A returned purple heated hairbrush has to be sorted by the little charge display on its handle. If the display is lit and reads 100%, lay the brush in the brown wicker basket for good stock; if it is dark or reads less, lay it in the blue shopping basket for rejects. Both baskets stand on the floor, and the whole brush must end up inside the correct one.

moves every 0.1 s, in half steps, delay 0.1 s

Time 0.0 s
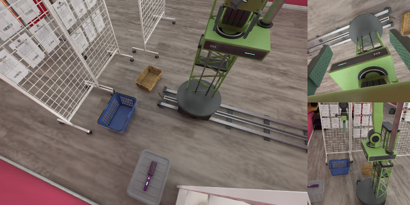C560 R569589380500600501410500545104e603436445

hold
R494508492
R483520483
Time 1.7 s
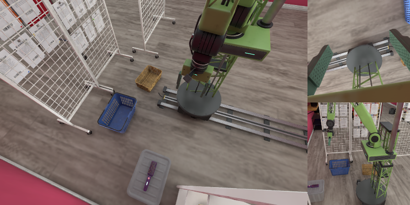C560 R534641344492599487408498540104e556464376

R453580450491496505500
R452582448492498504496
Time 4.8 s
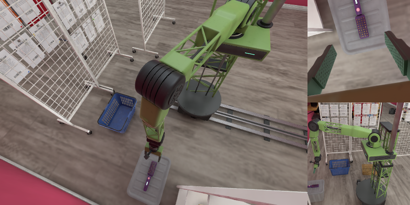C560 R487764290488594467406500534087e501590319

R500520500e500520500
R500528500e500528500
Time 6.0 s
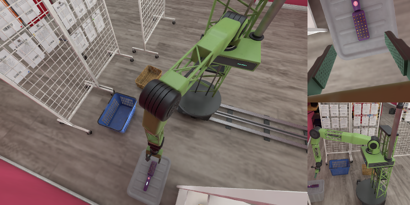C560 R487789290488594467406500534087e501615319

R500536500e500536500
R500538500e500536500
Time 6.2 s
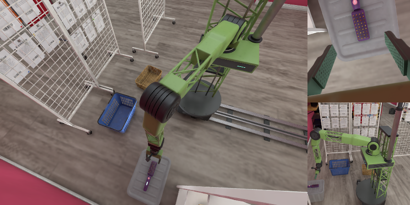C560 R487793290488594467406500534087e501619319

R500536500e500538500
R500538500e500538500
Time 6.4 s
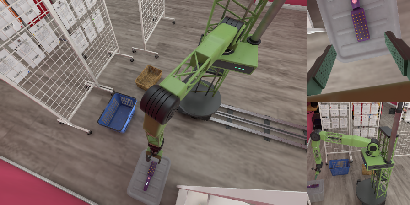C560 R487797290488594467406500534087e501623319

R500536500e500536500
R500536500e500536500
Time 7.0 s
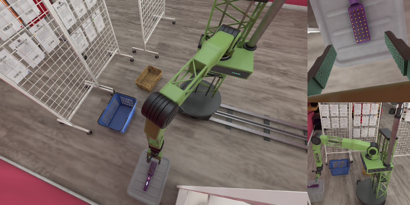C560 R487809290488594467406500534087e501635319

R500532500e500532500
R500532500e500532500
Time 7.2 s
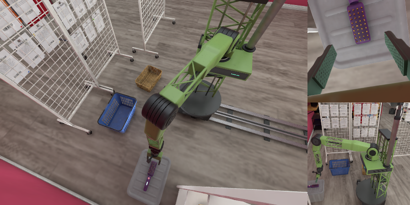C560 R487813290488594467406500534087e501638319

R500532500e500532500
R500532500e500532500
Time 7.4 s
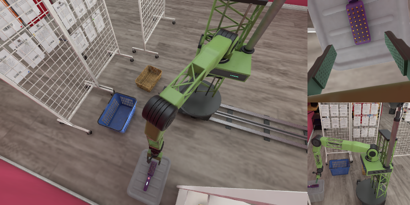C560 R487816290488594467406500534087e501642319

R500532500e500532500
R500532500e500532500
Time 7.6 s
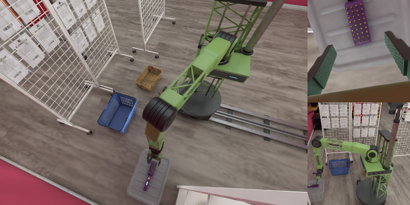C560 R487820290488594467406500534087e501645319

R500530500e499530502
R500522500e502522501
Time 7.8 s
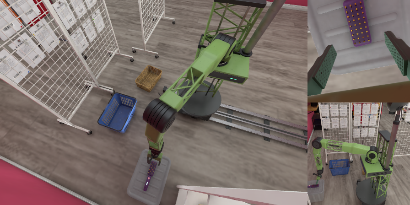C560 R487823290488594467406500534087e501649319

R500512500
R500504500
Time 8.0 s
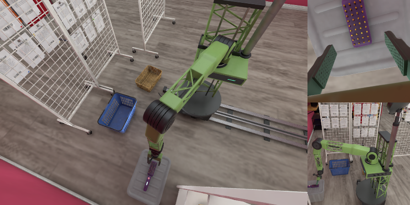C560 R487826290488594467406500534087e501651319

hold
hold
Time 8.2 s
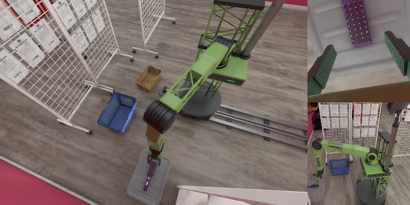C560 R487826290488594467406500534087e501651319

hold
hold
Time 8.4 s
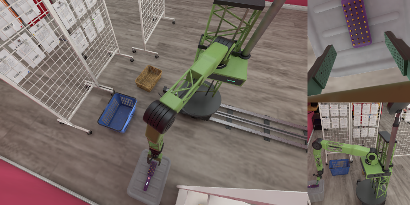C560 R487826290488594467406500534087e501652319

R494508482
R487516463
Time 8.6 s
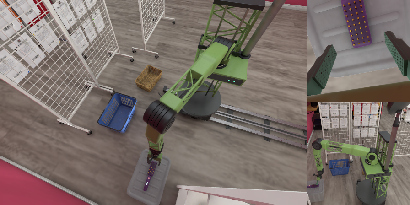C560 R487826290488594467406500534087e501652319

R481532448
R479544438500500500492
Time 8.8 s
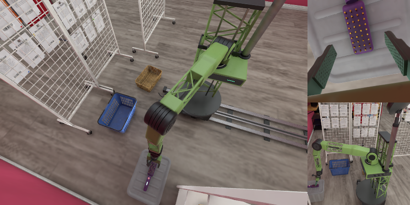C560 R485829285488594467406500534087e502654318

R479552441
R481554453500500500491
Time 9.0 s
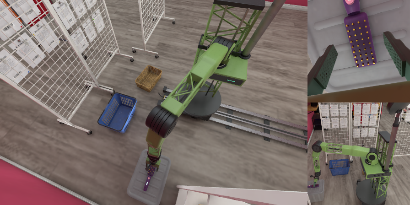C560 R483834278488594467406500534079e503659317

R486548467
R492540478500500500496
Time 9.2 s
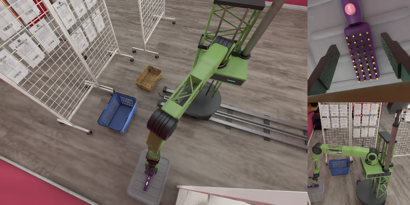C560 R481840274488594468406500534074e504666316

R496528486
R496522489
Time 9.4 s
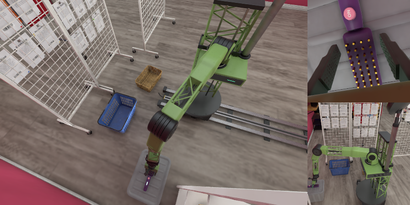C560 R480844272489594468406500534070e504671315

R498512496
hold
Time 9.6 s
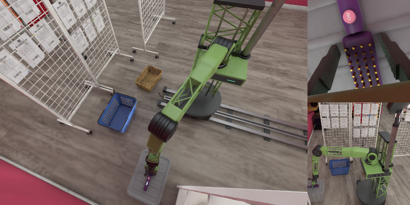C560 R480845271488594468406500534070e505674315

R500500500
R500500500499500502470
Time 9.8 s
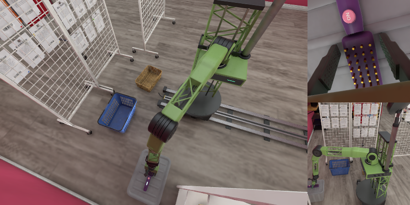C560 R480846271488594468406500534070e505674315

hold
R500500500
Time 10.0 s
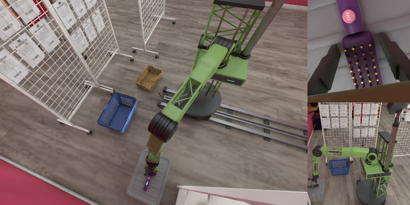C560 R480846271488594467406500534067e505674315

hold
hold
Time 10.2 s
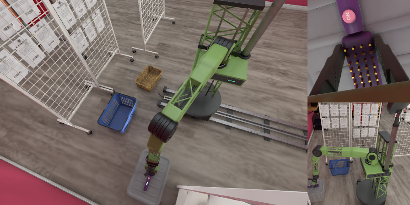C560 R480846271488594467406500534052e505674315

hold
hold
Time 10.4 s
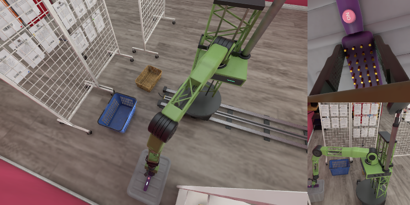C560 R480846271488594467406500534051e505674315

hold
R502482501498500499500
R503460505498502499500
R510436516497504500500
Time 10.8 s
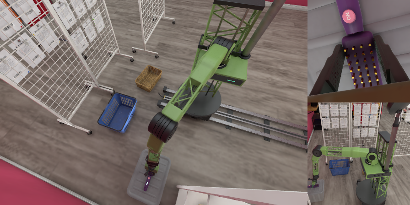C560 R480845271488594467406500534051e505673315

R521424531496504499500
R534422549497504497500
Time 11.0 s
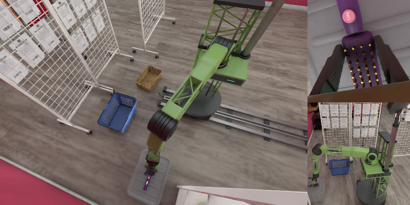C560 R481838273488593466406501535051e505667315

R543430564501506496500
R550442575501508496500
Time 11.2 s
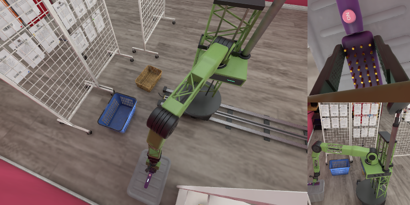C560 R485830278488593465407502537051e504657316

R553450580501508496500
R556460583501508496500
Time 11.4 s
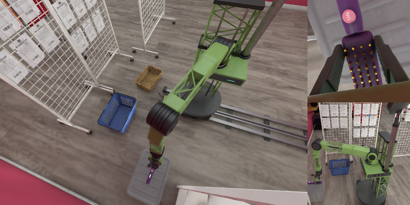C560 R490823285488593465408503539051e504649317

R558466584500510497500
R558472587501510498500
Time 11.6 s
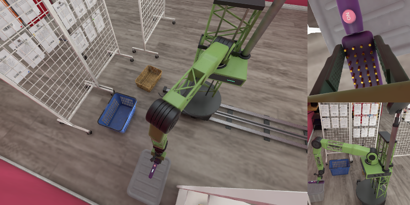C560 R496819294488593466409504542051e504644318

R557476588501510498500
R557480588502512501500
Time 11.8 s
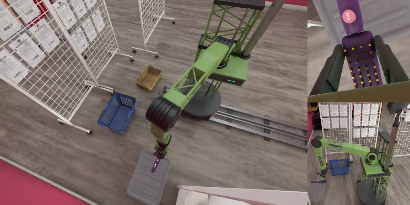C560 R502816304487593466411504546051e505641318

R557482588503512503500
R555486584503510503500
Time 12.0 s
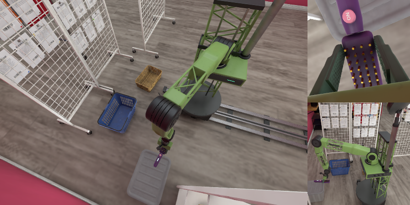C560 R508813313486593467413504550051e505640318

R550488578503508503500
R541492560503506503500
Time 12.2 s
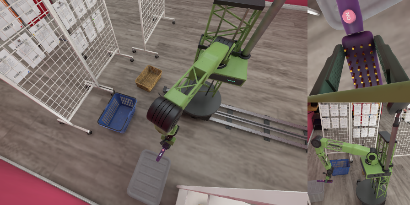C560 R514812323483593469415503553051e506641317

R528494541503504503500
R513498521
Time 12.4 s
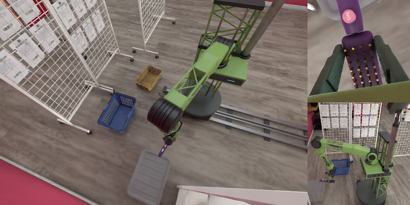C560 R519811330481594470417501555051e507643316

R505498507
hold
